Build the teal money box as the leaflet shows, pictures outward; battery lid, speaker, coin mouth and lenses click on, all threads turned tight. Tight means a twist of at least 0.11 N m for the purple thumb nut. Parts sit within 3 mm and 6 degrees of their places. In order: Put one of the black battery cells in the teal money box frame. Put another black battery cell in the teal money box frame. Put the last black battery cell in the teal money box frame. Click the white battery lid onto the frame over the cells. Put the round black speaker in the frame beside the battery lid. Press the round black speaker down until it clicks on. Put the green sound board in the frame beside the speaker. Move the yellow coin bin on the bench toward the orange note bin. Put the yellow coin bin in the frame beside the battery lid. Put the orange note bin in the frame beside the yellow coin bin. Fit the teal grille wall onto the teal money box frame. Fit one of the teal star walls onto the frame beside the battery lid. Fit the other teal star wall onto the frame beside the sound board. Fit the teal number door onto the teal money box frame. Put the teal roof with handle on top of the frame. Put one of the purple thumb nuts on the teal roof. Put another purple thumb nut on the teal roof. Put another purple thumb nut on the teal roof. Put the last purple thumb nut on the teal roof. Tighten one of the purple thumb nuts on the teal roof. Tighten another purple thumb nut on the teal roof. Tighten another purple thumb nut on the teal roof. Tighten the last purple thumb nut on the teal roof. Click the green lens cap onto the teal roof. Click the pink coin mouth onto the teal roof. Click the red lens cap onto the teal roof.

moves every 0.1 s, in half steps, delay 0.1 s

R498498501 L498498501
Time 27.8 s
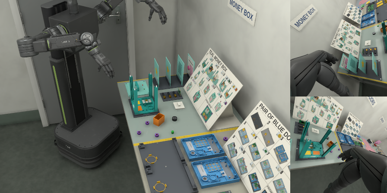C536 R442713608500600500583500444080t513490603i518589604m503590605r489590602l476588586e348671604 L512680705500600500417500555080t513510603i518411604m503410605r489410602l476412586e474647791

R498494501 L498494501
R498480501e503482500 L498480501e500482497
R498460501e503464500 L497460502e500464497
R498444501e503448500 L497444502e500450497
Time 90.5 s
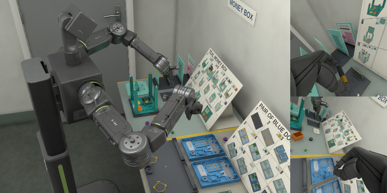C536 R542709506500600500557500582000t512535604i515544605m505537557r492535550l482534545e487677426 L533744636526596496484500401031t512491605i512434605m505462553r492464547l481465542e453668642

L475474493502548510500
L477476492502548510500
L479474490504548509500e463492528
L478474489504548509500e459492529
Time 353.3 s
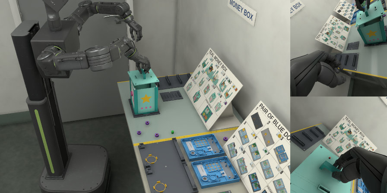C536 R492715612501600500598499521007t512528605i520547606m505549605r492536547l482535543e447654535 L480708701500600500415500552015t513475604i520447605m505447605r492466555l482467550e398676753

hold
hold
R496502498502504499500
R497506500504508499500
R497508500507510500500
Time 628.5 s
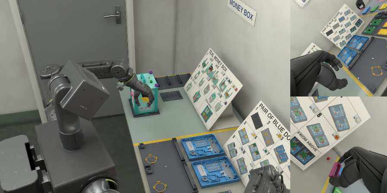C536 R612738418504599484598500520023t513515604i513564605m505538553r491535547l482535543e545670364 L492707533500600500400500504030t513482604i520440605m505440605r492466556l482467550e393674541

B510557501
B510561501
B510563501
B511565501
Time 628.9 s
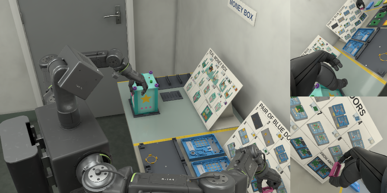C536 R605738443504599484598500520023t513515604i513564605m505538553r491535547l482535543e538670390 L484707558500600500400500504030t513482604i520440605m505440605r492466556l482467550e385674566

B511566501
B511565501
B511564501
B511562501
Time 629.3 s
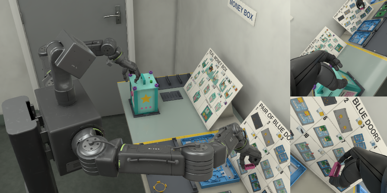C536 R596738471504599483598500520023t513515604i513564605m505538553r491535547l482535543e530670418 L475707586501600500400501504030t513482604i520440605m505440605r492466556l482467550e377674593

B510559501
B509554501
B508549501
B507543501
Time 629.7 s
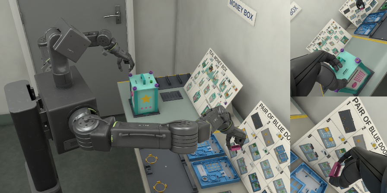C536 R589738496504599483598500521023t513515604i513564605m505538553r491535547l482535543e523670441 L467707611501600500400501503030t513482604i520440605m505440605r492466556l482467550e369674617

B506537500
B505530500
B504522500
B503514500
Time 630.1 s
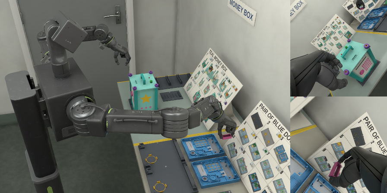C536 R584738511504599483598500521023t513515604i513564605m505538553r491535547l482535543e519670454 L463707626501600500400501503030t513482604i520440605m505440605r492466556l482467550e365674630

B501507500
hold
hold
hold
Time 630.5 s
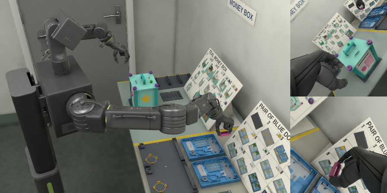C536 R584738513504599484598500521023t513515604i513564605m505538553r491535547l482535543e518670456 L462707628500600500400500503030t513482604i520440605m505440605r492466556l482467550e364674631

hold
hold
hold
hold
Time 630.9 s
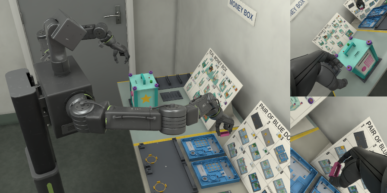C536 R584738513504599483598500521023t513515604i513564605m505538553r491535547l482535543e518670456 L462707628500600500400500503030t513482604i520440605m505440605r492466556l482467550e364674631

hold
R479494515500492500500
R458488537500482500500
R430480561500470500500
